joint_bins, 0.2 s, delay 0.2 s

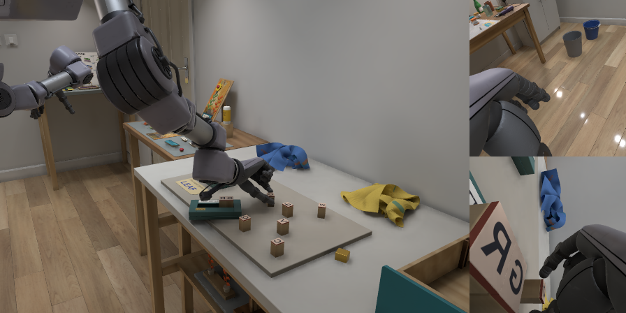R joints -39 37 102 117 26 -124, 291 -497 46, 39 -64 -66, 92 34 21, 24, tips 15 18 124, 23 72 126, 5 43 74, -11 40 66, -27 38 59. L joints -12 -10 115 -48 -99 111, 319 349 175, 29 9 -95, 44 -90 5, 96, tips 15 12 123, 26 -105 124, 5 -106 125, -16 -106 122, -40 -102 103. Torso joints 660. Base. Camera -553 -830 458, 84 44 -32, 46 -89 0

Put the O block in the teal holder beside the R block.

128 128 127 128 128 128 38 128 131 128 128 126 128 128 128 128 128 128 128 128 128 128 128 128 128 128 128 128 255 128 128 128 128 128 128 128 128 128 128 128 128 128 128 128 128 128 128 128
